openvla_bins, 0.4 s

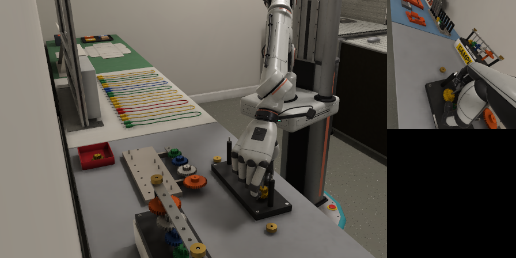R 189 173 1112, 3 91 40, -47 37 -80, 29, tips 23 31 155, 23 101 157, 9 62 105, -14 56 92, -30 55 84. Base. Camera 1452, -3 -92 -40

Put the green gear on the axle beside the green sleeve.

126 83 109 128 128 128 54 128 128 128 128 128 128 128 128 128 128 129 129 128 128 129 128 128 128
